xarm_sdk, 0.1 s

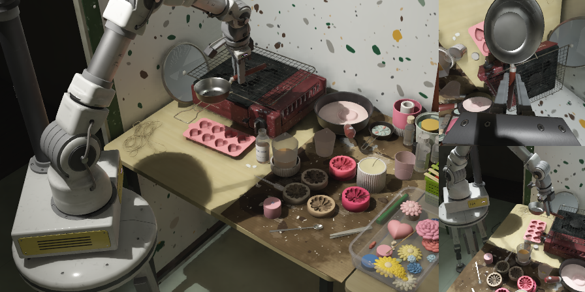R 410 417 192, 2 30 -95, -38 88 27, 12. Camera 328 -1160 1179, 1 79 -61, 100 -6 -7
arm.set_servo_cartesian([410.0, 416.9, 191.7, 164.1, 7.7, -158.9])
arm.set_gripper_position(130)

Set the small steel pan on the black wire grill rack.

arm.set_servo_cartesian([443.5, 464.1, 191.7, 164.4, 8.1, -168.8])
arm.set_gripper_position(5)
